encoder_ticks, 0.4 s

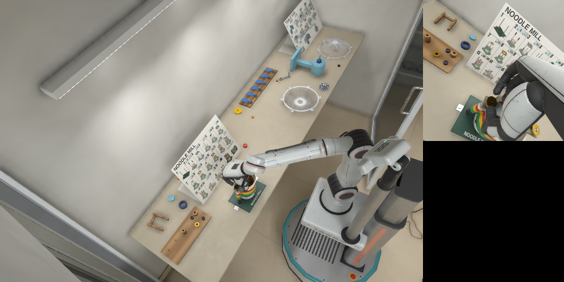R joints -35 -5 105 -40 67 30, 510 262 191, -10 3 -99, 99 -7 -11, 16, tips 24 40 155, 24 93 156, 9 61 104, -14 57 91, -31 56 80. Torso joints 408. Base. Camera 88 814 1527, 41 -44 -80, -85 -50 -16
1647,1990,3238,1592,2809,2386,16,24,40,155,24,93,156,9,61,104,-14,57,91,-31,56,80,408,0,0,2048

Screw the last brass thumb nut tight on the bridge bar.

1647,1987,3205,1586,2850,2357,30,22,31,157,22,102,158,9,61,105,-14,57,94,-30,56,83,408,0,0,2048
